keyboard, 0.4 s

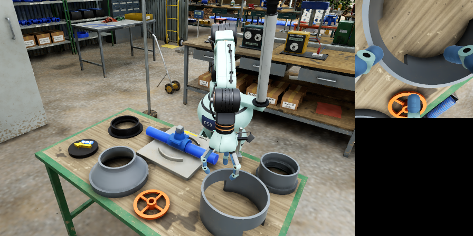R 156 561 643, 3 100 -9, -42 -7 -90, 79, tips 0 -48 147, 41 23 146, -41 24 146. Base. Camera 732, 0 49 87, 100 -1 0

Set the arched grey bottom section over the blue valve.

> d39 f21 s41 i4 q3 j1
